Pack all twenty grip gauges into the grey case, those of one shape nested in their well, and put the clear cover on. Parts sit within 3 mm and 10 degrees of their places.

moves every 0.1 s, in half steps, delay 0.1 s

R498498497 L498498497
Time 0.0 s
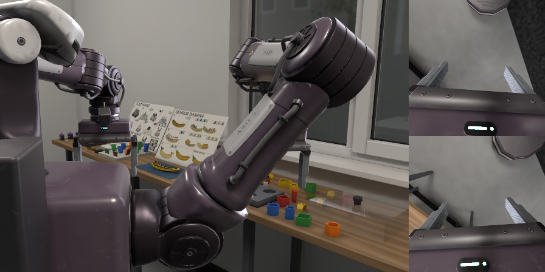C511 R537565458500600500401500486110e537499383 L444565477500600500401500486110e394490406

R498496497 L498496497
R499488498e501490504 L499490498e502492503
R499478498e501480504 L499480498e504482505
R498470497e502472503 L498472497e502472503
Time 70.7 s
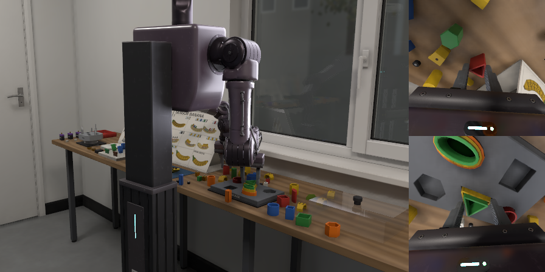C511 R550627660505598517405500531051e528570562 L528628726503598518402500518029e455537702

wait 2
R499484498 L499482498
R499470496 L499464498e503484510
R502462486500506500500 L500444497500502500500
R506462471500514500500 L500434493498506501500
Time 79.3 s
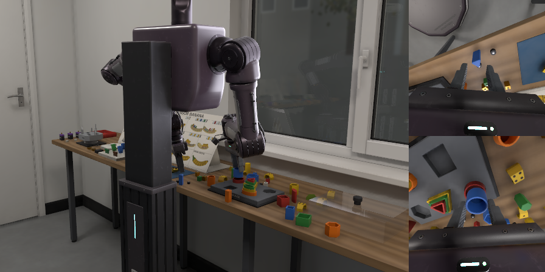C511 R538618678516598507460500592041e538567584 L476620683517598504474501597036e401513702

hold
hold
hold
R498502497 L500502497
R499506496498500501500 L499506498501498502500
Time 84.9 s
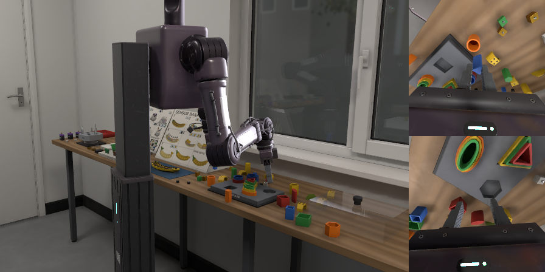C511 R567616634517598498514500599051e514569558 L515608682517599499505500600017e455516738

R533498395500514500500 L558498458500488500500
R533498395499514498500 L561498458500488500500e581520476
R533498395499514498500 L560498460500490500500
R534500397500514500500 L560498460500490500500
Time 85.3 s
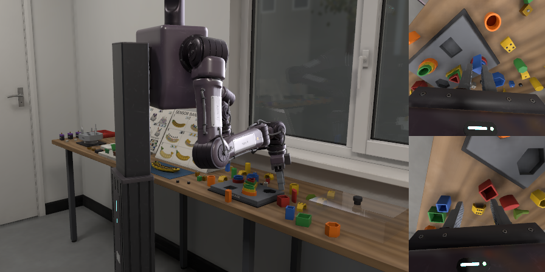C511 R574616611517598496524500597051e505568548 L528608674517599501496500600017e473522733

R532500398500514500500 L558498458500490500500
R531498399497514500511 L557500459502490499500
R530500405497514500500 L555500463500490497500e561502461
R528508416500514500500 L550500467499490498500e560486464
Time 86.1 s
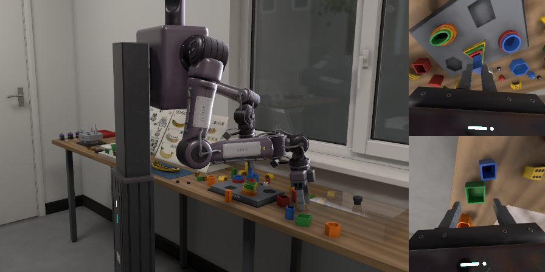C511 R586622577515599492544500590062e492568552 L550609659517599503481500598017e499525718

R498512501500504500500
L497500500
R498498501
hold
hold
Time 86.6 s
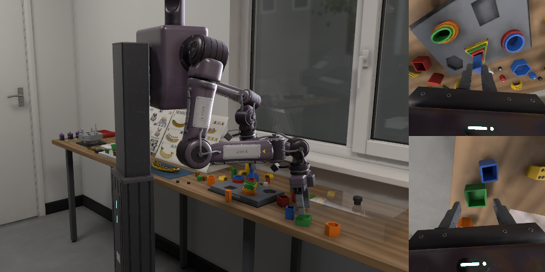C511 R586625577515599492546500589062e492568553 L551610659517598503479500598017e500525717

hold
R497498502 L497498502
hold
R497498502
hold
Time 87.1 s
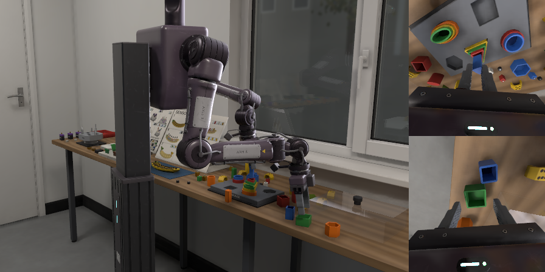C511 R586625577515599492546500589062e492568553 L551610659517598503479500598017e500525717

hold
hold
R499502498 L498504501
R499506498 L500508503501498502500
R500512497 L498508501
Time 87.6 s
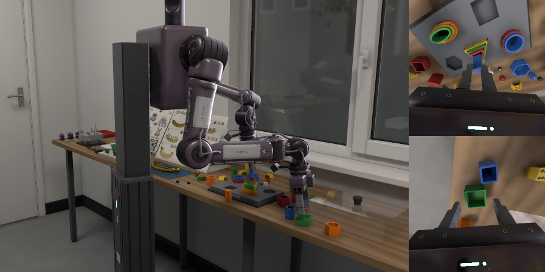C511 R586625577515599492546500589062e492568553 L551611659517599503479500598017e500525717

R499516496499500498500 L498506501
R498518497 L498506501
R499518498500500500460 L498506501
R497514500500500500460 L497512500
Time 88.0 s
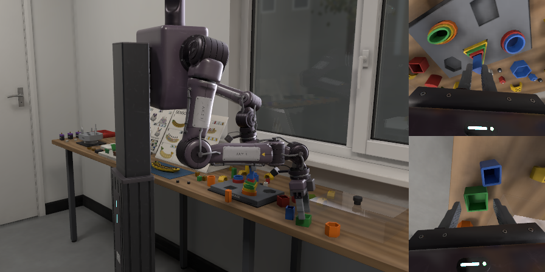C511 R586629576516598492546500589062e491568553 L551612659516599504478500598017e500526716

R497508500500500500460 L497520500
L497524500
R498500501500500500460 L497524500
R498498501500500500490 L498522501
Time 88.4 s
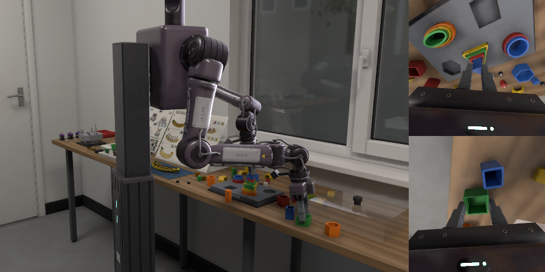C511 R586631576515598492546500589043e491569554 L551617659516599504478500598017e500528716

R497498500500500500490 L498522501499500498510
R497498500500500500490 L497516500
L497506500
L500500500
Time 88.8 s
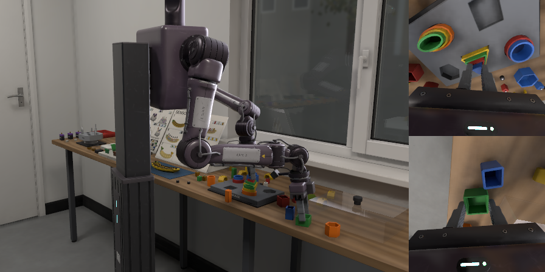C511 R586631576515598492546500589043e491569554 L551621659517599503478500598017e499530715

hold
R500500500
hold
hold
hold
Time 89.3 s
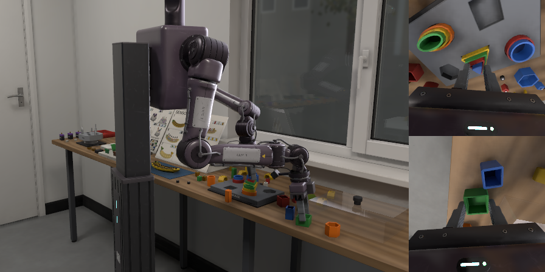C511 R586631576515598492546500589043e492569554 L551621659517599503478500598027e499530715

hold
hold
R497500500
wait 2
R497486500 L497486500
R497468500 L495472504
R498444501499498498500 L483470524500496500500
R494430505500494500500 L470474547500492500500e472476537
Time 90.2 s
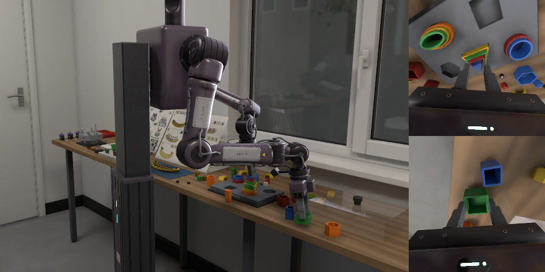C511 R586628576515598492546500589043e492568553 L551618660517599503478500598027e498529716

R478436528500488500500 L456484566500488500500
R461452552500480500500 L448494582500486500500
R447472570500474500500 L444500587500484500500
R442486581500470500500 L446500586500482500500
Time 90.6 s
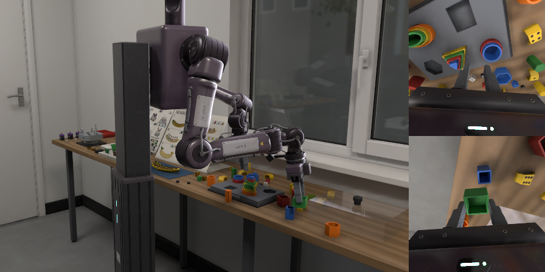C511 R581615582516598493537500593043e491567547 L543615673516599505470500595027e488525726

R439496583500468500500 L446502586501482502500
R441498582502470499500 L449502583500484500500e426470534
R442500584503470500500 L454502573500484500500
R440498585501470502500 L462500560500484500500
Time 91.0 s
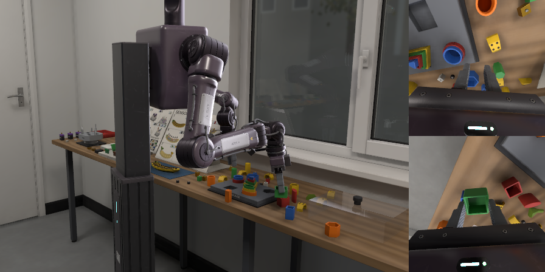C511 R568614600518598496515501599043e494565539 L531615693515599507458500591027e470520735

R440500585501470502500 L473500542500488500500
R442500584500468500500 L483500524500492500500
R440498585502468499500 L491500509
R439498583503470500500 L498498501502498499500
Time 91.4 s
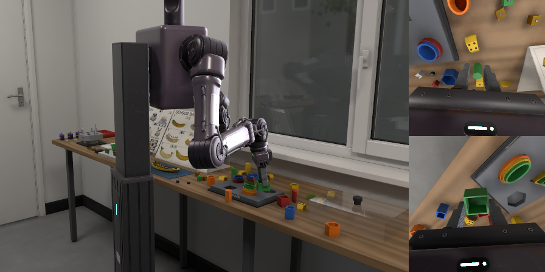C511 R555614619518598500492501600043e503565539 L525616703515599508449500586027e460516738

R439500583501470502500
R439498583501470502500
R438498584501470502500
R441500582501468502500
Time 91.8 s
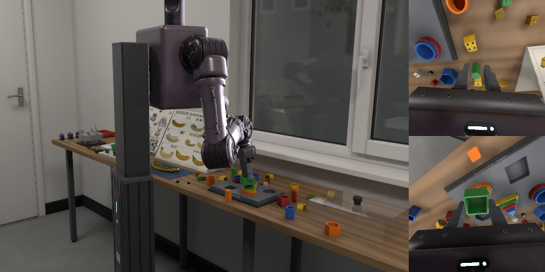C511 R542614638517598505469501595043e511567547 L525616703515598509449500586027e460516738

R447502573502468499500
R454508563502470499500
R471526538501470502500
R484540516501472502500
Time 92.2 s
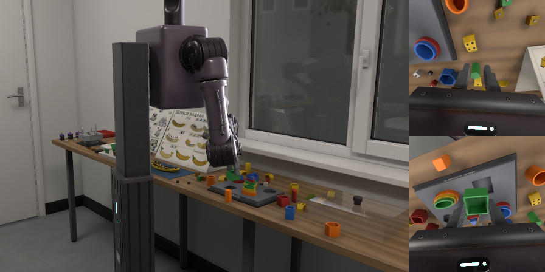C511 R531614653516598508450501587043e514569560 L525616703515598509449500586027e460516738

R494538502503478500500
R499526498502484499500
R499512496500492500500
hold
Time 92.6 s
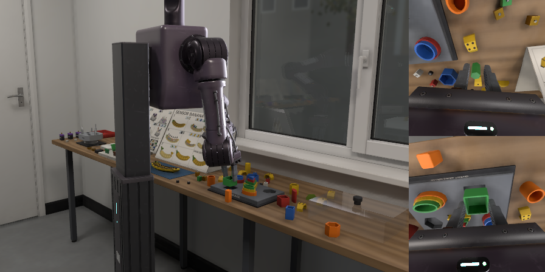C511 R528623657514598512433500575043e511569560 L525616703515598509449500586027e460516738

R499500498
hold
hold
hold
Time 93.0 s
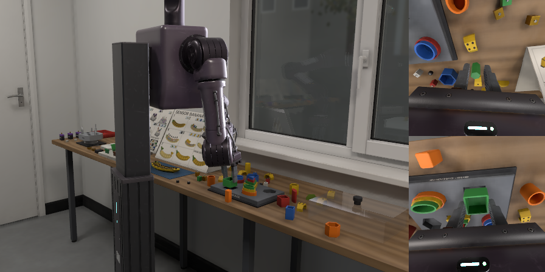C511 R528623657513598512433500574043e511569560 L525616703515598509449500586027e460516738

R500498497
R502496496 L499498496
hold
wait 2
R500506497
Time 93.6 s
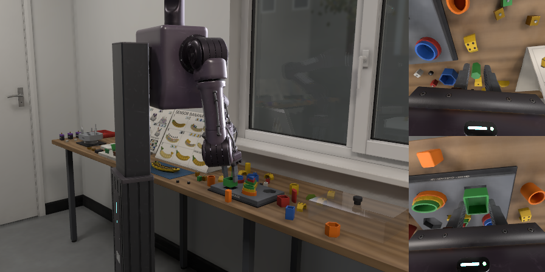C511 R529623657513598512433500574043e510569560 L525616703515598509449500586027e460516738

R502510496500502500500
R502510496
R500506497
R499504498
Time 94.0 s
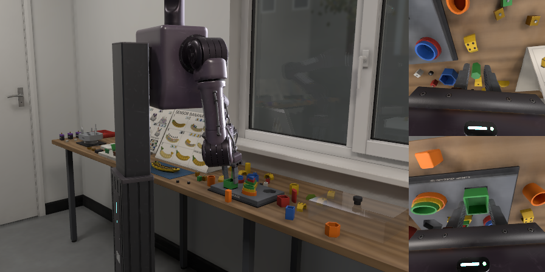C511 R529625656513598511433500575043e510569560 L525616703515598509449500586027e460516738

R499506498
R499514498
R500520497500500500510
R499514498
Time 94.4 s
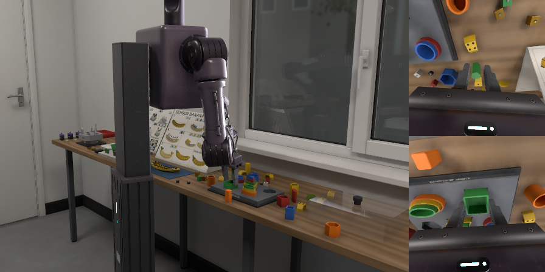C511 R529627656513598512433500575043e510569560 L525616703515598509449500586027e460516738

R499506498
hold
hold
hold
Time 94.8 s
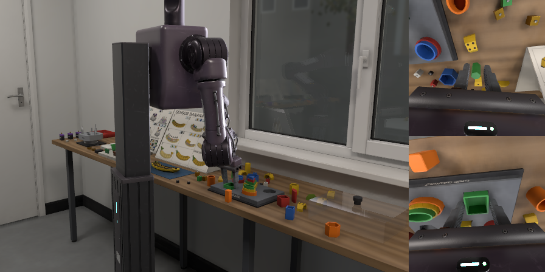C511 R529629657513598512433500575053e510569560 L525616703515598509449500586027e460516738

hold
hold
R499484496 L514502495500506500500
R499468496 L531504492500514500540
R507454493500504500500 L556506489500524500500
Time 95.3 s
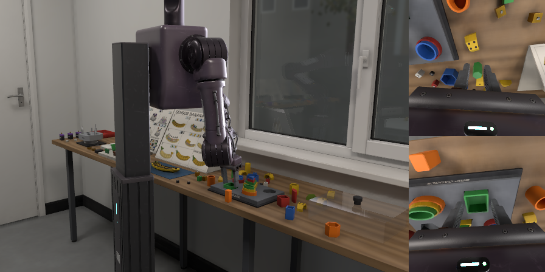C511 R529627656513598511433500575053e510569560 L527616703515598508451500587027e461517738

R520448483500510500500 L577510484500530500500
R544462466500514500500 L592514481500534500500
R567482446500518500500 L596516480500536500500e582510470
R579494435500518500500 L583516482500536500500
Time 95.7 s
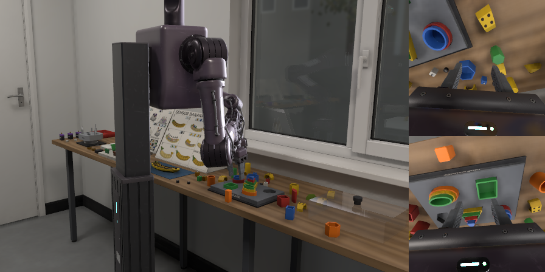C511 R536618651514598510440500580053e510569558 L545619700516599504473500596064e474520734

R584498432500518500500 L567518486502534499500
R585500434499518498500 L536520491502526499500
R585502434499520498500 L512518496500516500500
R585502434502520499500 L499512498500508500500
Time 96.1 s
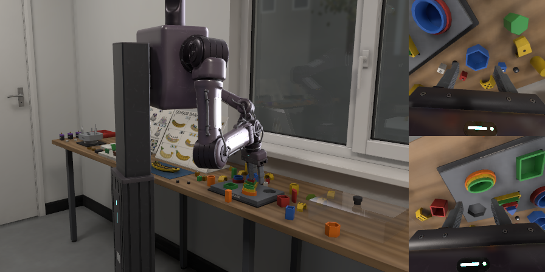C511 R555618637515599508452500588053e504569553 L557624697517599501496500600067e486522729

R582504436502518499500
R574510442499518498500
R561518451499518498500
R541520468499514498500
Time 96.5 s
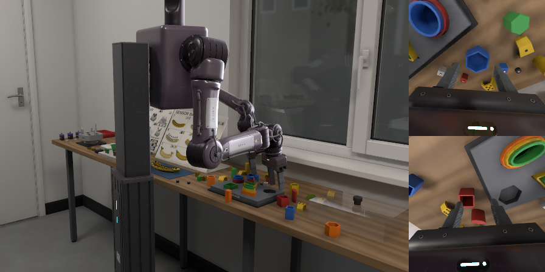C511 R573620623516598506465500594053e500569555 L557625697517599500498500600067e486522728

R518518484500510500500
R505510494
hold
hold
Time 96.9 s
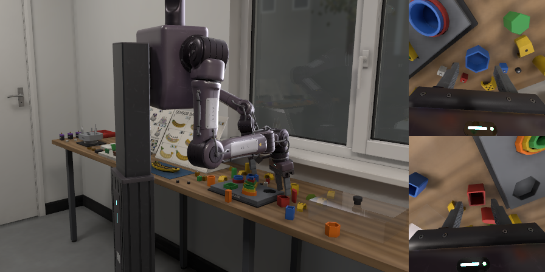C511 R577623620516599505470500596053e500569556 L557625697517599500498500600067e486522728

hold
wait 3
R498498501
hold
hold
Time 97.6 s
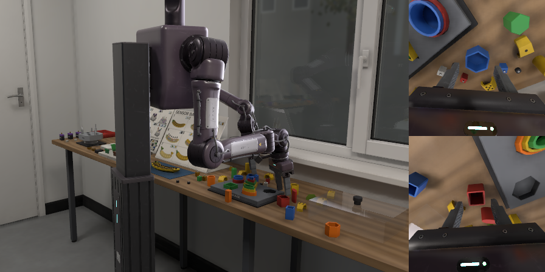C511 R577623621517598505470500596053e501569556 L557625697517599500498500600067e486522728

R499500498
hold
R499500498 L499500498
R499504498 L499502498
R499510498 L497508500
R498516497 L496514501
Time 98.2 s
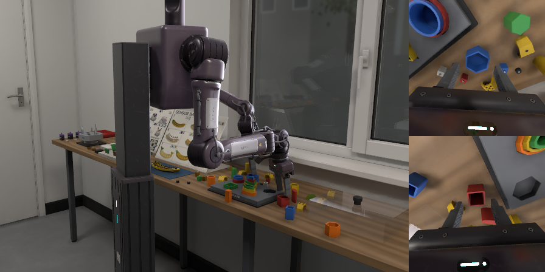C511 R577624621517598505470500596053e501569556 L557626697517599500498500600067e486522728

R498518497 L497516500499500498500
R499518498 L499516498
R499516498499500498460 L496516498500500500460
R499512498499500498460 L498510497500500500460
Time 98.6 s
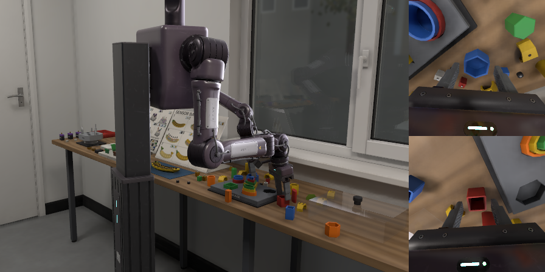C511 R577628620517598505470500596053e501569556 L557630698517599500498500600067e486524727

R499506498500500500460 L500504497502500499460
hold
R497498500500500500460 L497498500500500500500
R497498500500500500464 L497498500500500500460
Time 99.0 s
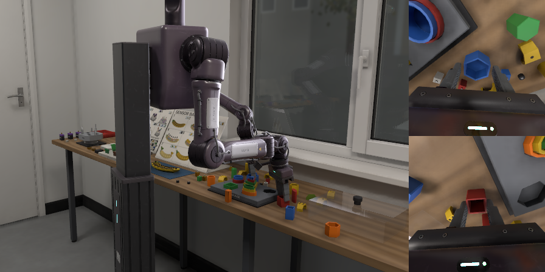C511 R577630620517598505470500596035e501569556 L557631697517598501498500600053e486525727

L499498498500500500460
L499498498500500500490
L499498498500500500490
L499498498500500500490
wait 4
R499486498
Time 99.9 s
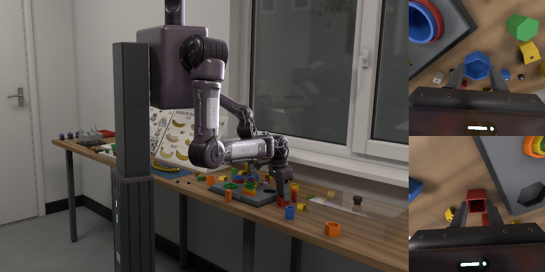C511 R577630620517598505470500596035e501569556 L557631697517599500498500600047e486525727

R499468498
R496446501
R486430508500498500500
R463436524500492500500
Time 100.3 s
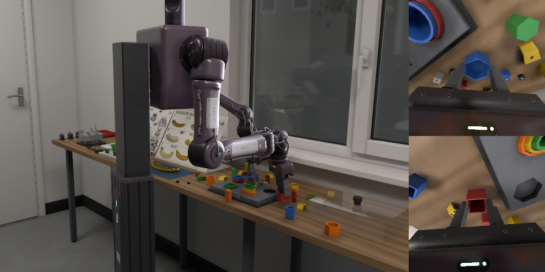C511 R577623621517598505470500596035e501569556 L557631697517599500498500600047e486525727

R442454542500488500500
R425474554500486500500
R420488560500484500500
R417498560501482502500
